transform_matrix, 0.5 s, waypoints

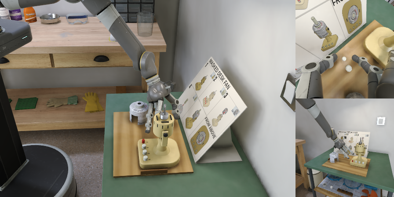R 843 106 65, 55 -23 -81, -39 -92 0, 43, tips 0 -34 176, 30 124 157, 0 32 178, -30 125 157. Camera 1005 -856 797, -23 81 -55, 96 29 3
matrix: 0.744 -0.385 0.546 0.843 -0.309 -0.923 -0.230 0.106 0.593 0.002 -0.806 0.065; gripper: 0.043; thumb: 0.000 -0.034 0.176; index: 0.030 0.124 0.157; middle: 0.000 0.032 0.178; ring: -0.030 0.125 0.157

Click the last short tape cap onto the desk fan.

matrix: 0.746 -0.376 0.549 0.843 -0.303 -0.927 -0.223 0.106 0.593 0.001 -0.805 0.041; gripper: 0.033; thumb: 0.000 -0.028 0.176; index: 0.030 0.124 0.158; middle: 0.000 0.025 0.178
